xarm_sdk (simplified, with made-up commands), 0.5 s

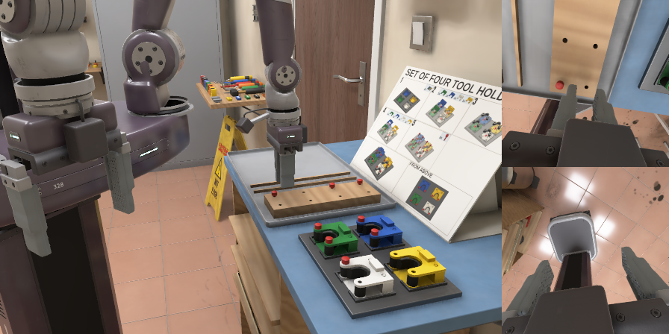R 311 -159 230, 0 0 -100, 0 -100 0, 94. L 259 334 85, 1 0 -100, 76 -65 1, 24. Base. Camera 706 -377 444, -56 74 -37, 81 59 -4
right.set_servo_cartesian([311.4, -158.8, 229.6, -179.9, 0.2, 0.0])
right.set_gripper_position(850)
left.set_servo_cartesian([259.0, 334.0, 84.8, 179.4, -0.2, 49.6])
left.set_gripper_position(221)
base.move(0.0, 0.0, 0.0)

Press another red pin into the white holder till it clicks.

right.set_servo_cartesian([311.1, -158.7, 229.7, -180.1, 0.1, 0.0])
left.set_servo_cartesian([222.5, 354.2, 62.4, 180.0, -0.3, 49.6])
